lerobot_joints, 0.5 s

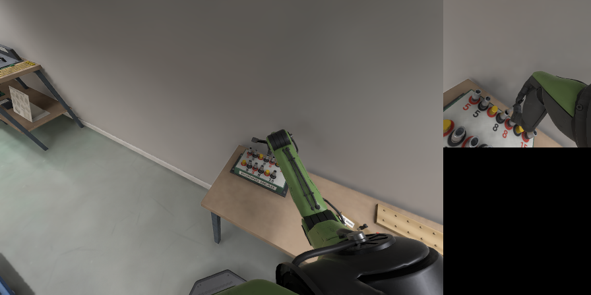R joints 15 27 94 -76 43, 559 -396 143, 9 -5 -100, 75 -66 10, 0, tips 17 36 106, 19 54 108, 7 44 65, -10 42 58. Torso joints 823. Base. Head -17 49. Camera 124 -24 755, 63 -19 -75, -30 -96 0
{"j1.pos": 15.0, "j2.pos": 27.2, "j3.pos": 93.9, "j4.pos": -75.8, "j5.pos": 42.6, "grip.pos": 0, "thumb_x.pos": 16.9, "thumb_y.pos": 36.1, "thumb_z.pos": 105.8, "index_x.pos": 18.8, "index_y.pos": 54.1, "index_z.pos": 107.8, "middle_x.pos": 6.6, "middle_y.pos": 44.4, "middle_z.pos": 65.0, "ring_x.pos": -10.3, "ring_y.pos": 42.1, "ring_z.pos": 58.2, "t1.pos": 822.7, "forward.pos": 0.0, "left.pos": 0.0, "turn_left.pos": 0.0, "pan.pos": -17.2, "tilt.pos": 48.7}

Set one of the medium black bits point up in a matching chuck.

{"j1.pos": 13.5, "j2.pos": 27.4, "j3.pos": 94.1, "j4.pos": -72.8, "j5.pos": 41.2, "grip.pos": 0, "thumb_x.pos": 17.0, "thumb_y.pos": 39.1, "thumb_z.pos": 104.3, "index_x.pos": 19.4, "index_y.pos": 50.6, "index_z.pos": 105.9, "middle_x.pos": 6.6, "middle_y.pos": 44.5, "middle_z.pos": 65.1, "ring_x.pos": -10.5, "ring_y.pos": 41.3, "ring_z.pos": 59.0, "t1.pos": 822.7, "forward.pos": -0.2, "left.pos": 0.0, "turn_left.pos": 0.0, "pan.pos": -17.0, "tilt.pos": 48.7}
